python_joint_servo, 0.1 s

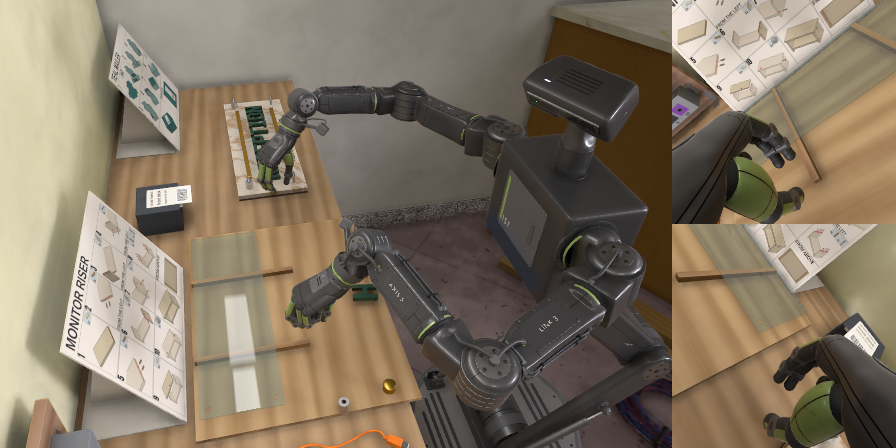R joints 84 65 -75 75 99 -64 -21, 564 -419 95, -2 2 -100, 87 49 -1, 32, tips 15 23 125, 23 71 126, 7 70 125, -10 40 66, -21 39 60. L joints 83 28 -76 98 52 -85 67, 557 53 99, -1 -2 -100, -100 0 1, 28, tips 15 -25 125, 24 -69 126, 7 -68 126, -10 -40 66, -21 -39 59. Torso joints 330. Base. Camera 674 788 984, -16 -74 -65, -98 20 1
right.servo_j([1.467, 1.133, -1.314, 1.309, 1.720, -1.126, -0.375])
right.gripper.move(0.032)
right.move_thumb(0.015, 0.023, 0.125)
right.move_index(0.023, 0.071, 0.126)
right.move_middle(0.007, 0.070, 0.125)
right.move_ring(-0.010, 0.040, 0.066)
right.move_little(-0.021, 0.039, 0.060)
left.servo_j([1.443, 0.485, -1.320, 1.708, 0.901, -1.489, 1.173])
left.gripper.move(0.028)
left.move_thumb(0.015, -0.025, 0.125)
left.move_index(0.024, -0.069, 0.126)
left.move_middle(0.007, -0.068, 0.126)
left.move_ring(-0.010, -0.040, 0.066)
left.move_little(-0.021, -0.039, 0.059)
torso.move(0.330)
base.move(0.000, 0.000, 0.000)

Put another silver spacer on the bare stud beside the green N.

right.servo_j([1.463, 1.136, -1.312, 1.301, 1.728, -1.125, -0.388])
right.move_middle(0.007, 0.071, 0.125)
right.move_little(-0.021, 0.039, 0.059)
left.servo_j([1.446, 0.475, -1.322, 1.706, 0.900, -1.495, 1.177])
left.gripper.move(0.029)
left.move_ring(-0.010, -0.040, 0.065)
base.move(-0.007, 0.052, 0.001)
